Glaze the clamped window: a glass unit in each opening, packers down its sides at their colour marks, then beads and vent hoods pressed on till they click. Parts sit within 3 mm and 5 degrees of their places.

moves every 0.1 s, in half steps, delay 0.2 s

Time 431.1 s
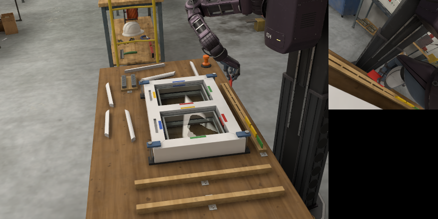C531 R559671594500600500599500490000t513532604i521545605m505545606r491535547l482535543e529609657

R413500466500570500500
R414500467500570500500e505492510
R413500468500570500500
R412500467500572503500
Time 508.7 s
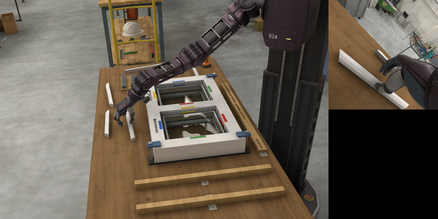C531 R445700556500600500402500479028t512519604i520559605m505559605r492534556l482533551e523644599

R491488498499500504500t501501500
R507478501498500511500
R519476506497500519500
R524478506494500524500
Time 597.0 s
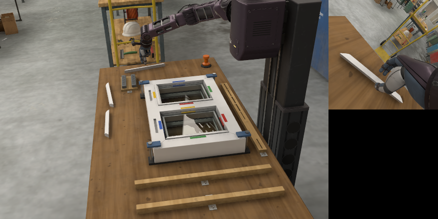C531 R459695702505599484471517594028t512519604i520559605m505559605r492534555l482533550e526623672

hold
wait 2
R500518500
R500538500
R500544500
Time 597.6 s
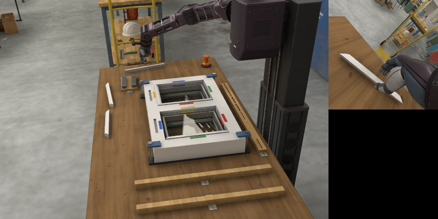C531 R459695702505599484471517594028t512519604i520559605m505559605r492534555l482533550e526623671

R500536500
R501518499
R503506497
Ri500501500
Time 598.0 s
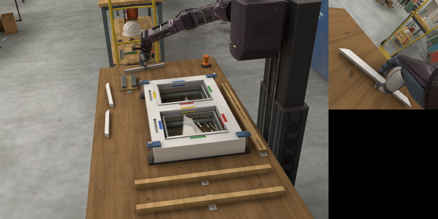C531 R458702703505599484471516594028t512519604i520559605m505559605r492534555l482533550e523627667

hold
Rt500504500i500495500m500495500
hold
Rt500504500m500495500
Rt500504500i500495500m500495500
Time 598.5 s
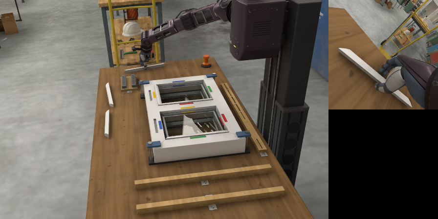C531 R458702703504599485471516594022t512521604i520556605m505556605r492534555l482533550e523627667

Rt500504500i500495500m500495500
Rt500504500i500495500m500497500
Rt500501500i499499500
Rt501506498i499498499m500497498r500500499l500500499
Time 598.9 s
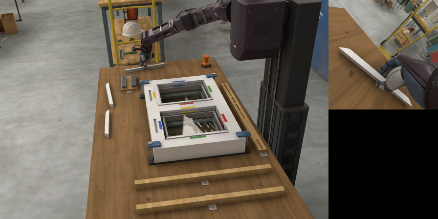C531 R458702703505599484471516594016t512523605i521552606m505552606r492534555l482533550e523628667

Rt501510497i499496498m500495497r500500498l500500498
Rt501513496i499495498m500494497r500500497
Rl501500498
Rr500500498l501500498
Rr500500498
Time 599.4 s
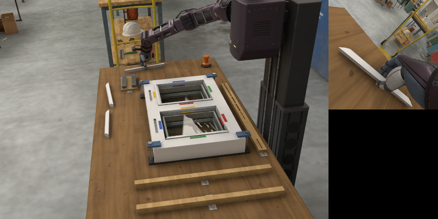C531 R458703703505599484471516594014t512525604i520551605m506551605r492534553l482533548e523628667

Rt501511497r500500498l500500498
hold
Rr500500498l500500498
R501486499
R501462499
R501426499m499494498r499501498l500501499
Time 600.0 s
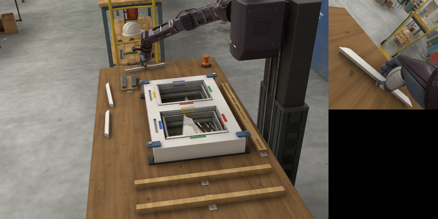C531 R458703703505599484471516594014t512525604i520551605m506551605r492533550l482533545e523627668

R503392497
R509378487500490500500
R519384469500472500500
R530418449500454500500r500501499l500501499
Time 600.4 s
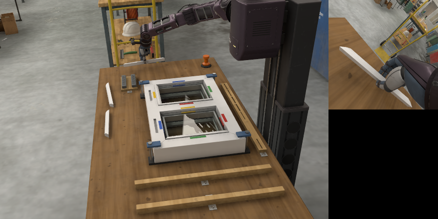C531 R458684702505599485469516594014t512525604i520551605m505551605r491534548l482534544e529618676

R539458435499442499500
R541488427499436499500
R542498425499434499500
R542500425499432499500
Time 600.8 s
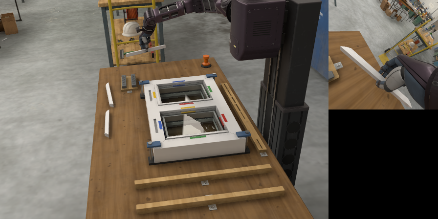C531 R464674693509599487443516580014t512525604i520551605m505551605r491535547l482535543e541608683

R542500425499432499500
R542500425499432499500
R542500425499432501500
R542500425499432501500
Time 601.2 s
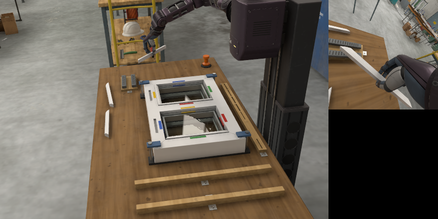C531 R474673677515599494411517542014t512525604i520551605m505551605r491535547l482535543e549602686

R542500425499434499500
R542500425499434499500
R542500425499434499500
R542500425500434500500
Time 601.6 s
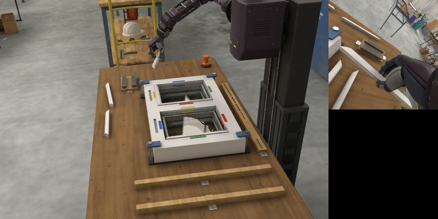C531 R482673663517599501401517498014t512525604i520551605m505551605r491535547l482535543e554597687

R542500425500434500500
R542500428500434500500
R544500427499434499500
R542500425499434499500
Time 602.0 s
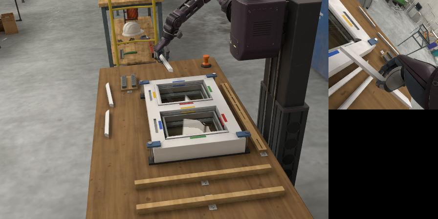C531 R490674650515599507410516460014t512525604i520551605m505551605r491535547l482535543e555595687

R542500425499434499500t500511497i500495499r500501500
R542500425500434500500
R544500427500434500500
R542500428500436500500
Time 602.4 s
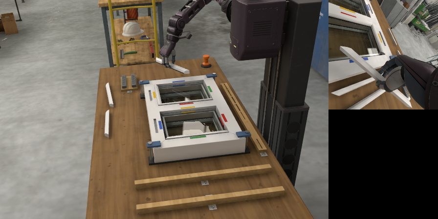C531 R498674637511599513436517425014t512525604i520551605m505551605r492536547l482535543e553598687

R542500428500436500500
R544500427500434500500
R544504427499434499500e458544484
R537514437500444497500e456542483
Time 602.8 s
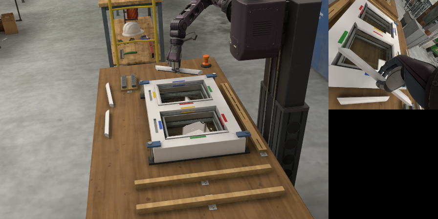C531 R506674623503599516476516404014t512525604i520551605m505551605r492536547l482535543e547606685

R524528455501460499500
R515530474500478500500
R508518488500490500500
R504506496
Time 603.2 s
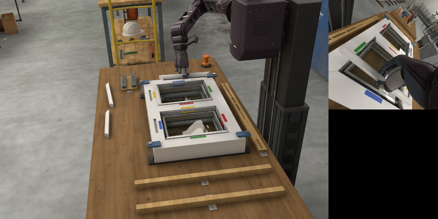C531 R513677612499599517510517402014t512525604i520551605m505551605r492536547l482535543e540614682

hold
hold
hold
hold
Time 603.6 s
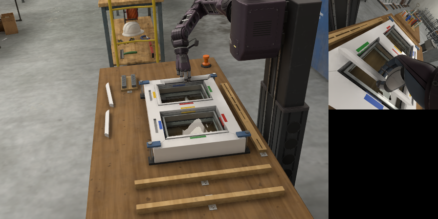C531 R513679611498599516512517402014t512525604i520551605m505551605r492536547l482535543e540614681

R500500500
hold
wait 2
R486512519501504493500
R471524536501506487500
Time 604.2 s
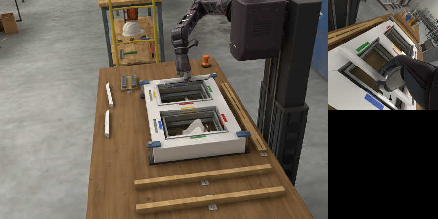C531 R513679611498599516512517402014t512525604i520551605m505551605r492536547l482535543e540614682

R465526533499504489500
R468520515
R472510502
R479504497
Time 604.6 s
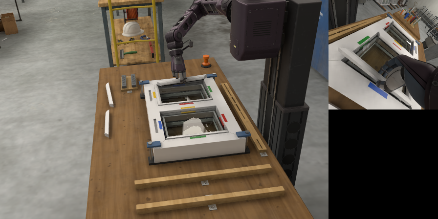C531 R507684617505599516511515402014t512525604i520551605m505551605r492536547l482535543e539615681

R489502498500500506500
R496504499501500508500
R499506499501500511500
R499506499499500510500
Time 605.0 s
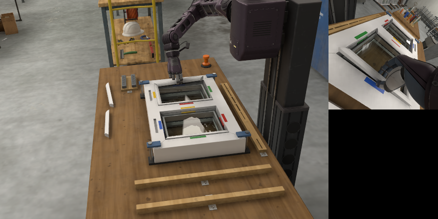C531 R505685617503599516510516402014t512525604i521551605m505551605r492536547l482535543e538616680

R497504500499500507500
R497502503499498504500
R498502506500498503500
R498502506
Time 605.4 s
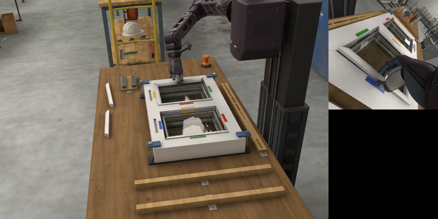C531 R505685617498599515510516402014t512525604i521551605m505551606r492536547l482535543e539616681

hold
R497502503t500509498i498493498m500492497
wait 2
R499500499
hold
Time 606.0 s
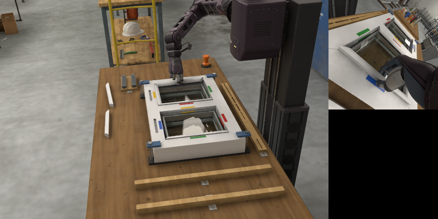C531 R505685618497599515511516402013t512526604i520552606m506553606r492536547l482535543e540615681

hold
hold
R500500497
hold
hold
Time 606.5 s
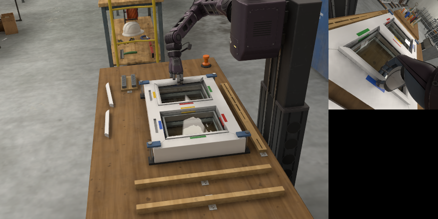C531 R505685618497599515511516402014t512526604i520552606m506552606r492536547l482535543e540615681

hold
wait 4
Rt501508497i500495498m499494497
Rt500503499i500498499m500498499
Rt500499500i500501500m500501500
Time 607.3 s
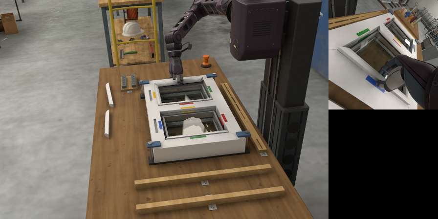C531 R505685618497599516510516402014t512525604i520551606m506552606r492536547l482535543e540615681

Rt500497500i499503500m500503500
Rt500495500i499505500m500505500
Rt500492500i500509500m500509499r500498502l500500502
Rt500496500i500506500m500506499r500498505l500498504
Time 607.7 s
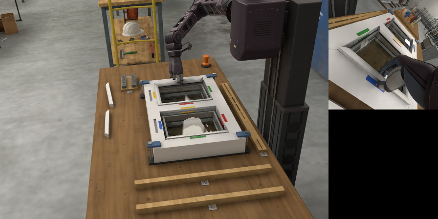C531 R505685618497599516510516402019t512523604i520554605m506554606r492536547l482535543e540615681

Rr500498505l501497504
Rr500500502l501499504
R500492503491500498500r500500502l500500502
R498484506481500497500l500500502
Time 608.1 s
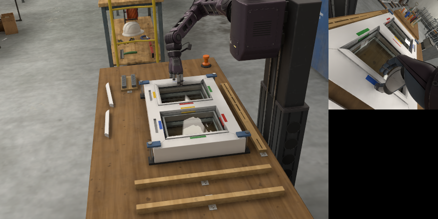C531 R505685618497599516510516402030t512518604i520561605m506561605r492534552l482533547e540615681

R499480501477500496500r500500502
R501482493479500497500r500500502
R504492480486500498500l500500501
R507504471r500500502
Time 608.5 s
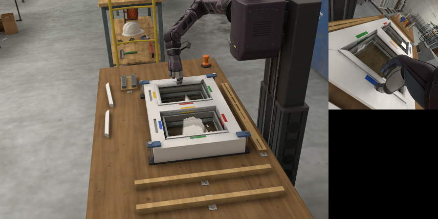C531 R505682618499600504511504401030t512518604i520561605m506561605r492534554l482533549e542613683

R507514474r500500501
R503520487
R500522497
R500528500
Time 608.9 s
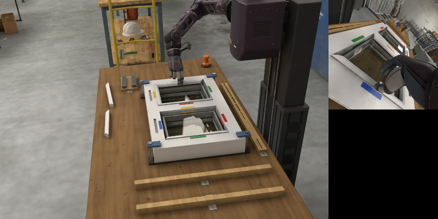C531 R506683614500600500511500401031t512517604i520561605m506561605r492534555l482533550e541615682

R500528500t501501501
hold
hold
R500506500494500498500
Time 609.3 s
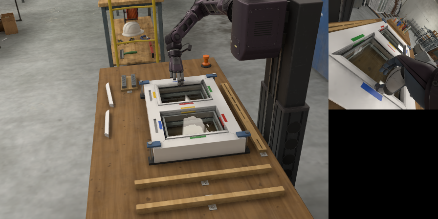C531 R506684614499600501510501401031t512517604i520561605m506561605r492534555l482533550e541615682

R500484506487500497500t501502501i500499500m500499500
R493460529474498496500t501502500i500497500m500498500
R486444557464500495500t501508498i500495499m499495499r500500498l501500498
R477456589472500499500t500499500i501500500m500499500r500501500l501500500
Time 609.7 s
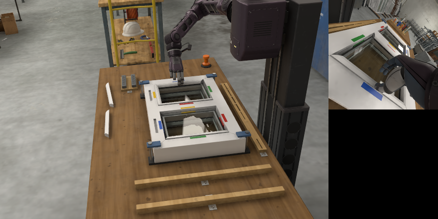C531 R505681616501600494511494401028t513519604i520560605m506560605r492534555l482533550e543612683

R470482609484500500500i500502500r500500501
R467516612m500502501r500500501l500500501
R472546598t500499500
R484568563
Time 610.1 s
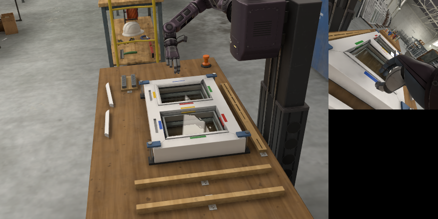C531 R500676635502598480511480403027t513519604i520559605m505559605r492534556l482533550e548606685

R493578529
R499572504
R501560499
R501534499
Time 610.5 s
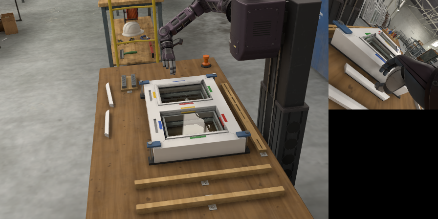C531 R497689644502598480511480403028t513519604i520560605m505559605r492534556l482533550e544614683

R501514499
hold
hold
hold
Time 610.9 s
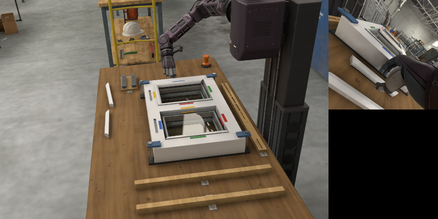C531 R498695644502598481511481403028t513519604i520560605m505559605r492534556l482533550e543617682

R499510499507500501500
R499522499511500502500
R500526497
R501522499
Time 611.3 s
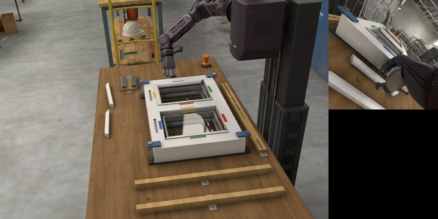C531 R497698644501599485511485402028t513519604i520560605m505559605r492534556l482533550e543618682

R502514504501500499500
R501506511
R498504517
R498502517
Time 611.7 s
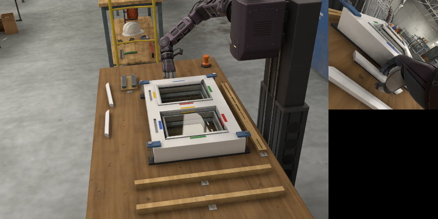C531 R497699645502599486511486402029t513519604i520560605m505561605r492534556l482533550e542619681

R499492507500500500500m500497500
R501480496497500500500
R502472483494500500500
R503474479493500499500
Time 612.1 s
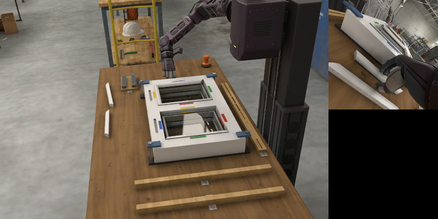C531 R497698647502599485511485402028t513519604i520560605m505560605r492534556l482533550e543618682

hold
R501494493
hold
hold
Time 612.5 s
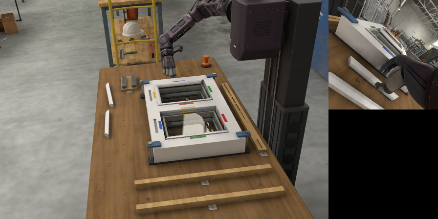C531 R497695644502598482511481402027t513519604i520560605m505559605r492534556l482533550e544617682

hold
R502520494500504500500e493506496
R504538490500506500500
R502544491
R501534493500502500500m500501500
R501520496
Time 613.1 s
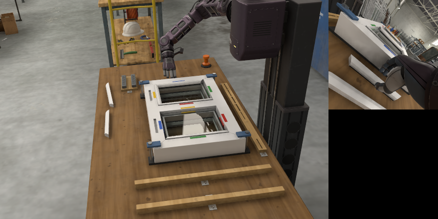C531 R498700643502598481508481402027t513519604i520560605m505559605r492534556l482533550e542620681

hold
Rt500503501i500496500m500495500
hold
Rt500503500i500496500m500495500
